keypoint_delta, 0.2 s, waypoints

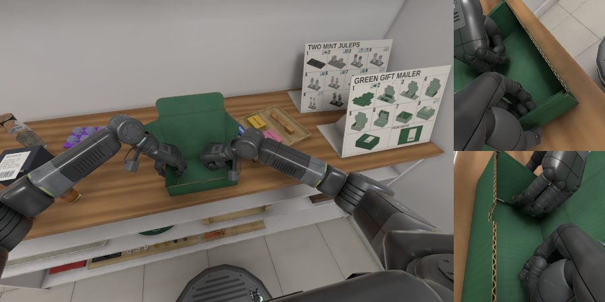R -57 571 394, -12 99 12, -96 -15 26, 0, tips 21 44 80, 19 38 119, 6 43 75, -10 41 66, -22 39 60. L -193 547 352, -20 98 -3, -96 -20 -20, 25, tips 15 -30 123, 21 -69 125, 4 -71 125, -12 -68 122, -27 -68 109. Base. Head -12 48. Camera 1384, 1 77 64, 100 -1 0

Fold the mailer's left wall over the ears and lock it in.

R501510499502500499502501499t500499501i498507504m500500500r500500501l500500500 L496504499504501501496500500t500500500i500502500m500501500r500501500l500500500 B500500500
